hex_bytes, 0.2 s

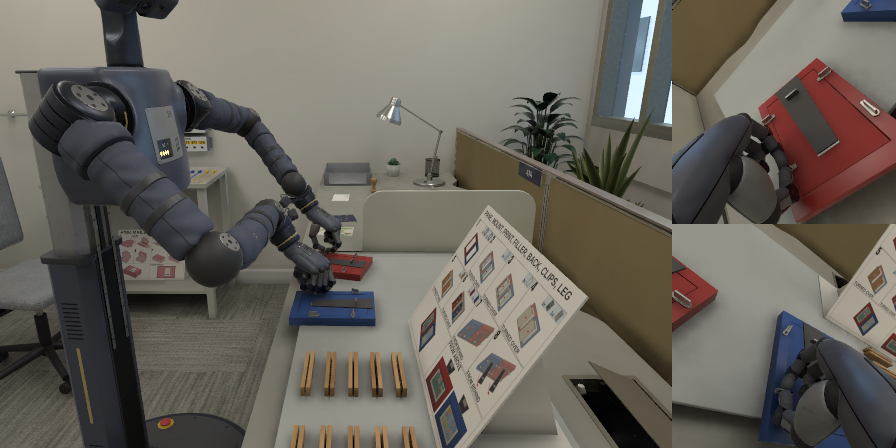R -53 492 1045, 1 100 0, 95 -1 -30, 0, tips 16 40 106, 19 55 107, 6 45 63, -10 42 56, -22 42 51. L -32 488 1316, 0 100 0, -94 0 35, 0, tips 20 -37 105, 19 -53 106, 7 -44 63, -9 -42 56, -22 -42 51. Base. Camera 541, 0 29 96, 100 1 0

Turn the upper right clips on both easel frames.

8118257A780F7E9663FFF7CB7218AC7CD8C88968008008008008008008008008008047FD7F7800800800F327F782C8097F57B480B80080180D7FF80180F7FC80080D800800800
